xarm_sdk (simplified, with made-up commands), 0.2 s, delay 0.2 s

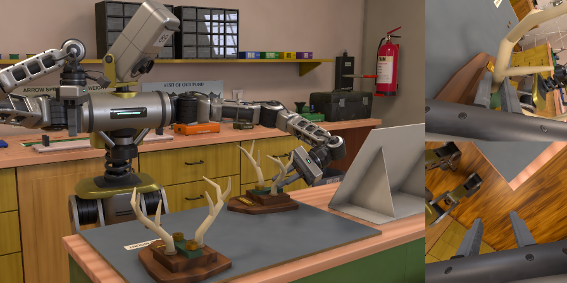R 291 -196 272, -2 -2 -100, 92 -39 0, 44. L 411 369 95, -15 -88 -44, -71 -22 67, 15. Base. Camera 1568 -394 456, -89 42 -17, 43 90 0
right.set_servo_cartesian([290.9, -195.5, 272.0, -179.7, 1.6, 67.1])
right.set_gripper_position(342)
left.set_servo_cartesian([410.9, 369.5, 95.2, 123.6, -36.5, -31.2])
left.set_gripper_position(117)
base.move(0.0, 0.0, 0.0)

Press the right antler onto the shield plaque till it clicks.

right.set_servo_cartesian([291.3, -195.3, 271.7, -179.7, 1.6, 67.1])
left.set_servo_cartesian([410.2, 368.7, 98.3, 123.8, -36.0, -31.3])
left.set_gripper_position(0)
